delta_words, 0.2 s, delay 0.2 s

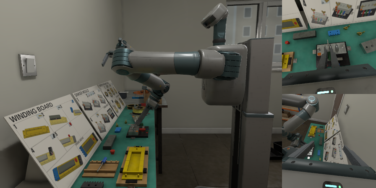R -190 -11 1234, -18 57 -80, -98 -8 16, 128. L -25 335 1039, -56 83 0, 2 1 100, 13. Camera 1181, 0 16 99, 100 3 0

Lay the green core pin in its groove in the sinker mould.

R up 1 near 1 tipaway 0 L right 14 down 18 away 7 cw 2 close 4
